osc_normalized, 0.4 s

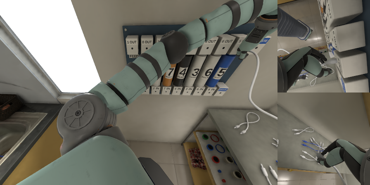R 594 -164 1170, -9 -4 -99, 36 -93 0, 3, tips 14 29 104, 13 51 105, 6 38 53. L 650 106 1362, 88 -8 -47, 47 -9 88, 27, tips 13 -20 104, 18 -59 105, 4 -59 105. Base. Head 52 42. Camera 60 66 1500, 44 59 -68, 79 -62 -2

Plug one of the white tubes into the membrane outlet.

[0.001, 0.001, -0.003, 0.000, 0.000, 0.000, 0.99, -0.006, 0.006, -0.001, 0.004, -0.018, -0.005, 0.000, 0.000, 0.000, -0.141, 0.010, 0.073, 0.075, 0.030, -0.098, 0.36, 0.000, 0.000, 0.000, 0.000, 0.006, -0.001, 0.000, 0.000, 0.000, 0.000, 0.000, 0.000, 0.000, 0.000]
